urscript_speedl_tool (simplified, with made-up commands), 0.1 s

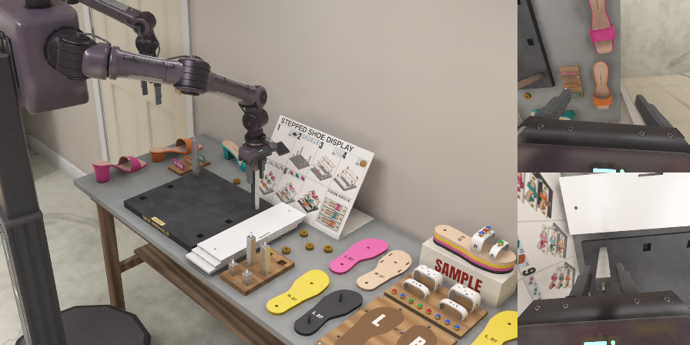R -5 960 1742, 0 100 0, -72 0 -69, 40. L -406 837 2158, 1 100 0, -56 0 83, 110. Base. Camera 1106, 0 48 88, 100 -1 0

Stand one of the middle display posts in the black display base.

right: speedl(in_tool([0.000, 0.000, 0.000, 0.00, 0.00, 0.00]), a=5)
right: rq_move(161)
left: speedl(in_tool([0.000, 0.000, 0.000, 0.00, 0.00, 0.00]), a=5)
left: rq_move(0)
set_base([0.000, 0.000, 0.00])
